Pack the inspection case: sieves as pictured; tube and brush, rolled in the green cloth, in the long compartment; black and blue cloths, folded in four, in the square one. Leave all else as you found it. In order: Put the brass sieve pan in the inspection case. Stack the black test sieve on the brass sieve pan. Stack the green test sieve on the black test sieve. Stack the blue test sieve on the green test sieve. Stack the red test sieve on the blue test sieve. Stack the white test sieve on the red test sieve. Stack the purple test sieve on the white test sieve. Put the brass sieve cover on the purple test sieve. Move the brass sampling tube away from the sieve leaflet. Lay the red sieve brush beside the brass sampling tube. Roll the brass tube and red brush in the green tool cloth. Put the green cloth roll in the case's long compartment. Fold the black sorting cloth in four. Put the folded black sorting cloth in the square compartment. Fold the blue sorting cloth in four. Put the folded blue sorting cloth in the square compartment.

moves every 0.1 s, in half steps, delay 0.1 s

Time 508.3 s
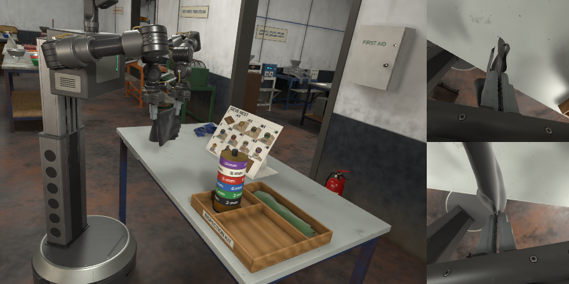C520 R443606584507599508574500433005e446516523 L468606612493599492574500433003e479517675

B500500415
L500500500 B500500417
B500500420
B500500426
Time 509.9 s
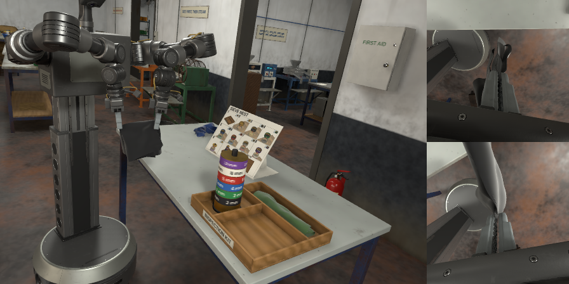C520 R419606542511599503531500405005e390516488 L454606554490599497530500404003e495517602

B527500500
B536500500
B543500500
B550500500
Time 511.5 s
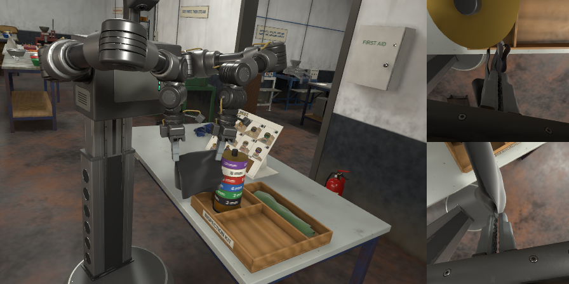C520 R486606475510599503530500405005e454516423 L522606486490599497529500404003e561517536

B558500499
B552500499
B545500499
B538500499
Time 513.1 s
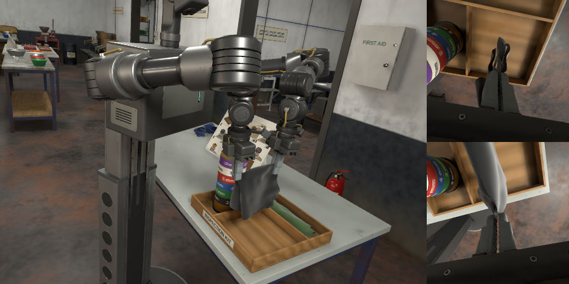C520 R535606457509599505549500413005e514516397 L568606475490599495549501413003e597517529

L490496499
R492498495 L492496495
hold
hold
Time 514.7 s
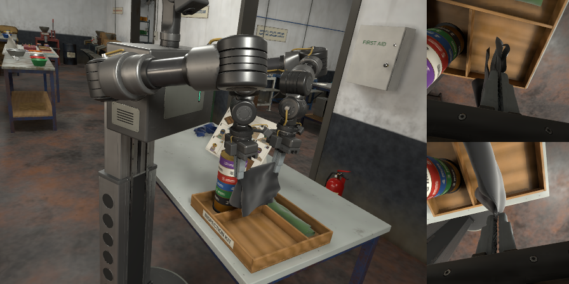C520 R535606457509599505550500414005e519516398 L567606476491599495550500414003e598517532

hold
hold
hold
hold
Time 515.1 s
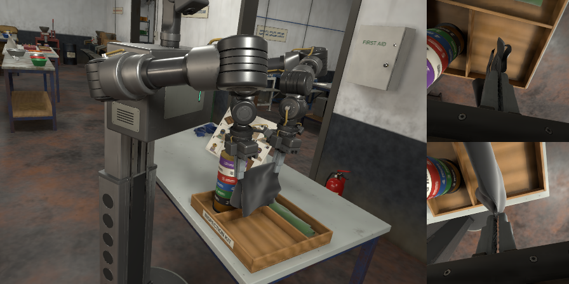C520 R535606457509599505550500414005e519516398 L568606476491599495550500414003e598517532

hold
hold
hold
hold
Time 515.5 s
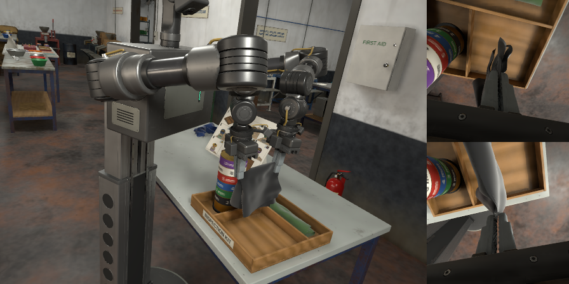C520 R535606457509599505550500414005e519516398 L568606476491599495550500414003e598517532

hold
hold
hold
hold
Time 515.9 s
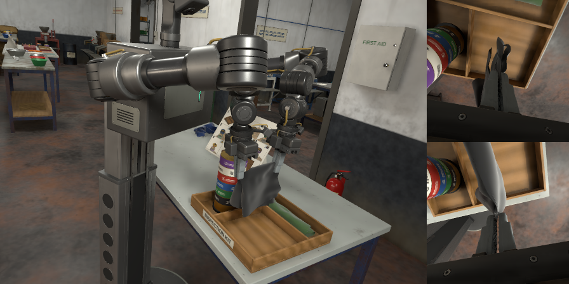C520 R535606457509599505550500414005e519516398 L568606476491599495550500414003e598517532

hold
hold
hold
hold
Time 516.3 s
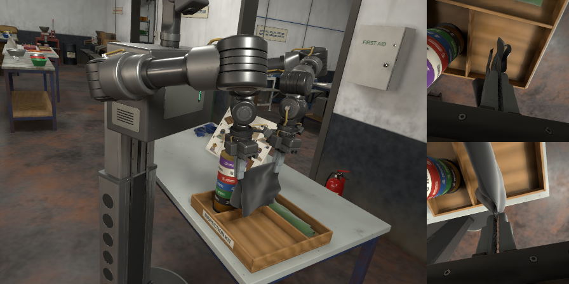C520 R535606457509599505550500414005e519516398 L568606476491599495550500414003e598517532

hold
R499504506502500503500 L499504506501500502500
R499508510505500504500 L497508511505500504500
R498512515509500506500 L496512517509500506500
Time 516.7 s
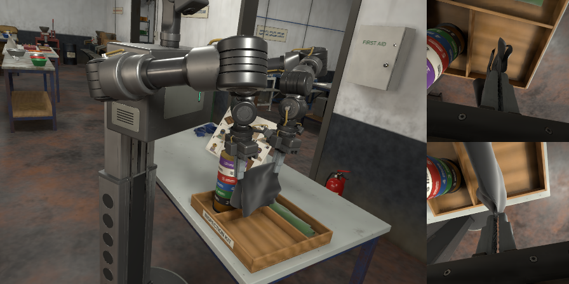C520 R535607458508599507550502414005e519517397 L567606476490599496550502413003e598518532

R497514518510500505500 L498516520511500507500
R496518521513500506500 L498520523513498506500
R498520523514498508500 L496520524514498508500
R498522523515498509500 L494522525514498508500
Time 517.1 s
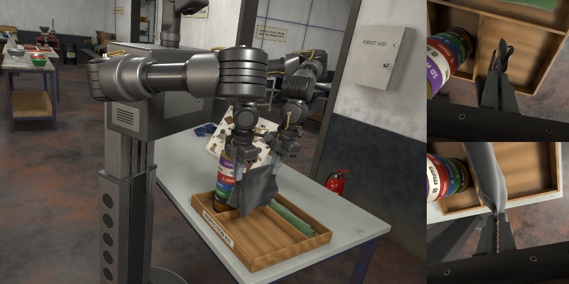C520 R535610462503599515550511414005e519523395 L567610481485599504551511414003e598520531

R496524524514498508500 L494524525515500509500
R495526522514500508500 L494528525515500509500e499508487
R495528522514500508500 L496528521514498508500e495494484
R495530519514500508500 L496530521514498508500
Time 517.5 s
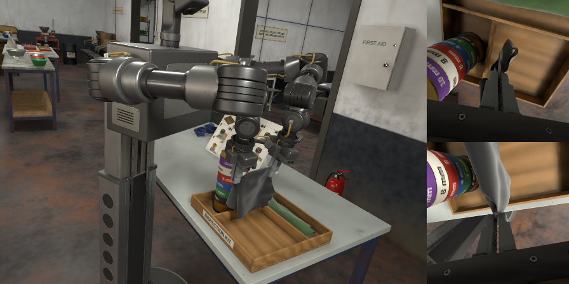C520 R534614466498597523550521416005e519529394 L566615485480597513550521416003e598523530

R495534519514500508500 L494532520514500508500
R495536519514500508500 L494534520514500508500
R495538519512500509500 L497536518512500509500
R496540517511500507500 L499542517511500507500
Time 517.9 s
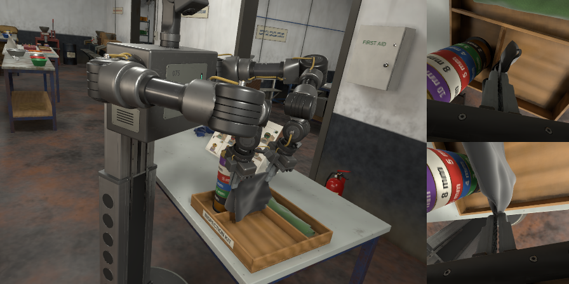C520 R533621470493595532549531419005e519538392 L565621489475594521549531419003e598525526

R497542511510500505500 L497544511510500505500
R502544499508500505500 L501544502508500505500
R506540487 L507540489505500504500
R513538480503500501500e493518493 L512538481
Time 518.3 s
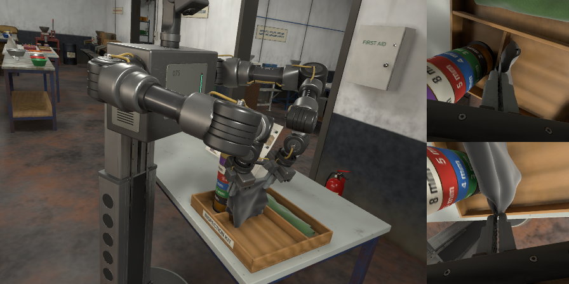C520 R533629471489592538548538421005e518547391 L565629490471592527548538421003e597532523

R516536476e492514491 L513536475
R516534473 L516534473
R515532472 L517532471
R516530469 L517530471
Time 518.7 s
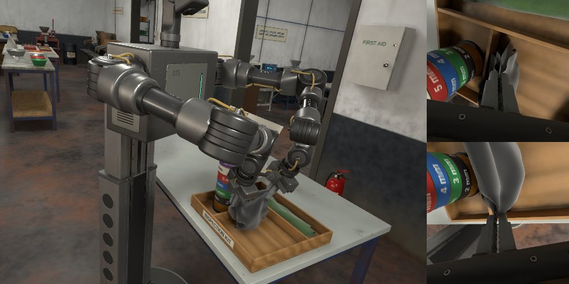C520 R537637466489592538548539421005e516551389 L569637485470591528547539421003e595539516

R518530468 L518528468
R519528470 L518530468
R517528471 L517530471
R516526473 L515526474
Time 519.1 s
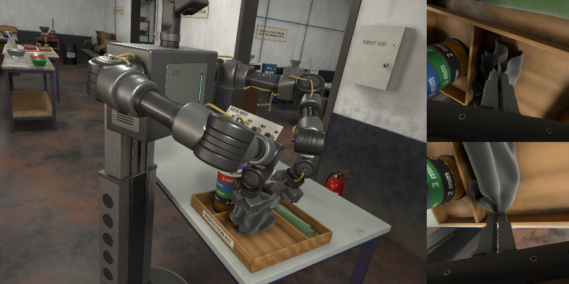C520 R540642460489592538548539421005e515554388 L572642479470591528547539421003e593542511

R514522477 L514522477
R511516484 L510516482
R506512487 L507512489
L503506493
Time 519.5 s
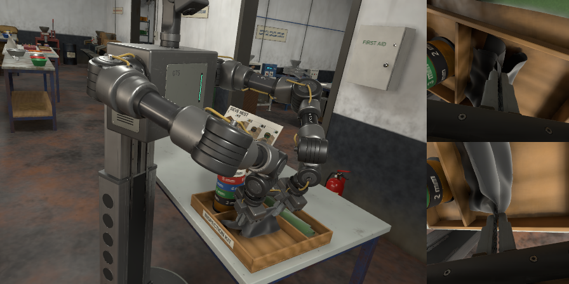C520 R543647456489592538548539421005e514556387 L574647475471592528547539421003e589546506

R501502497
hold
hold
R499492503 L499492503
R498484504 L498484504
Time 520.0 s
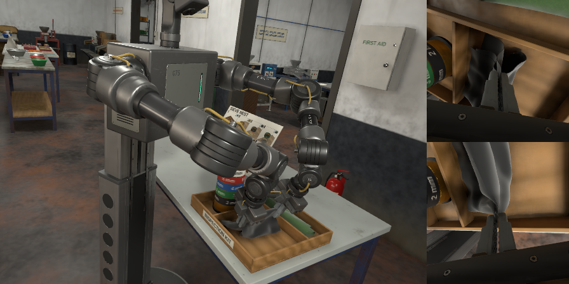C520 R543647455489592538548539421005e514556387 L574647474471592528547539421003e589546505

R496474505 L496472505
R496468505 L497466507
R495462508 L495462508
R495462510 L495462510500500500500
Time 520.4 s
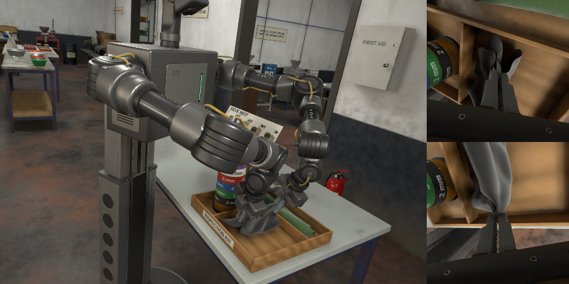C520 R542642456489592538548538421005e514554386 L574642475471592527547539421003e590543507

R493462511497500499500 L493462511499500498500
R493462511e507468503 L493462511
R492462514 L491462512
R491462512 L492462514500500500500
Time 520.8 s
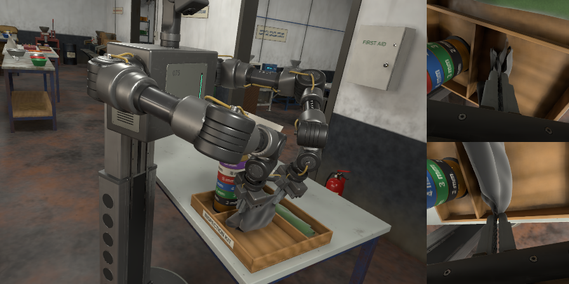C520 R541633459490592537548537420005e514547386 L573633478472592527548537421003e593536512

R493464511500498500500 L491464515500498500500
R493464511 L492462514
R492464514497496499500 L491464515498498501500
R491464515 L489464516497498499500e506464525
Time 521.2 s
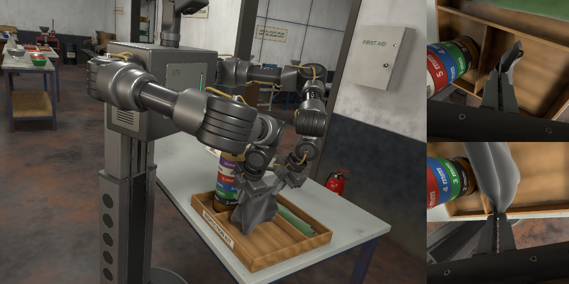C520 R539626461490593536549537421005e515542387 L571626481472592526549537421003e595531516

R490468518499496498500 L488468522499496498500e506460525
R488472522 L485472526500496500500e507468526
R485480526500496500500 L482480528501496502500e509478530
R485490528 L482488532e509488530
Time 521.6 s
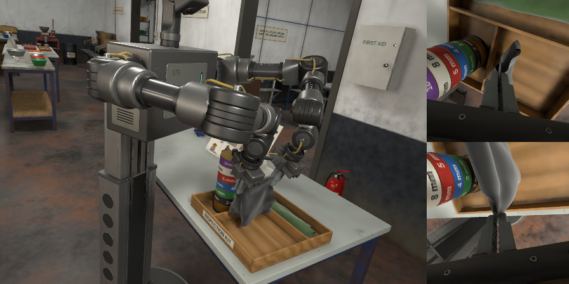C520 R537621464490593536551536422005e516539388 L568621484472593524551536421003e596526520

R484492531 L482492535500498500500
R483494534500498500500 L482494535500498500500
R482500535 L481500533
R481508530 L482508532
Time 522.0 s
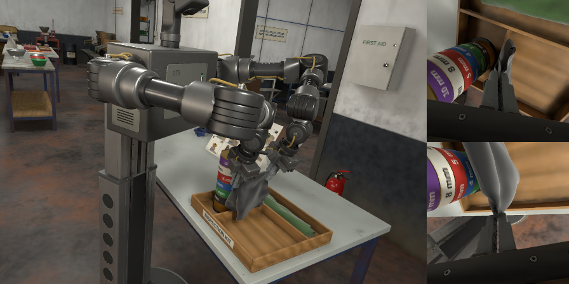C520 R534620471489593535552536422005e518539391 L565620491472593524552536422003e597524526

R487520520 L486520523
R491532512 L492532514
R498540504e505524509 L496540505
R500542500 L500542500
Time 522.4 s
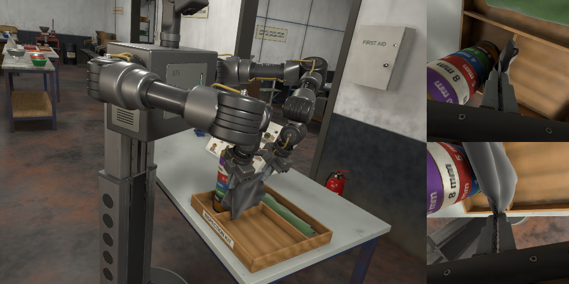C520 R532624475489593535552536422005e520542394 L563624495471593524552536422003e599527529

R502540499 L500540500
R500540500 L502540499e501536494
R502538492 L503538493500498500500e501540494
R503536486 L505536485e498532485
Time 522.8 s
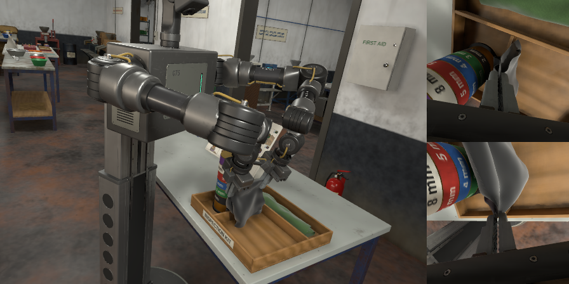C520 R532633474489593535552536422005e520549395 L563633495471593524552536422003e599536528

R510530478 L508530479
R509526473 L511526472
R513522468 L513522468
R514520470 L515522467500502500500
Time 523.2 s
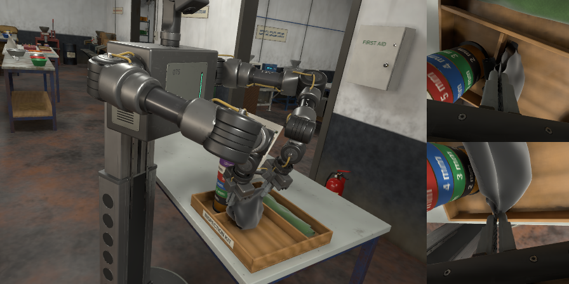C520 R534638469489593535552536422005e518552393 L565639490471593524552536423003e598540523

R515520472500502500500 L516520469500504500500
R515518472500504500500 L518516468
R515514474500504500500 L517512471499504498500
R512510478500504500500 L515510474
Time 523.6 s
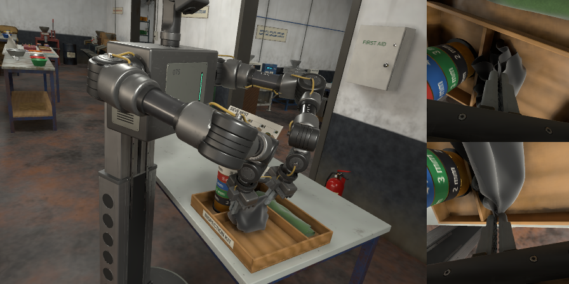C520 R537642464489593536551536422005e517553391 L568642484471593524551536422003e596542518

R509506485 L510508482
R505504490 L507506489
L504502495500502500500
hold
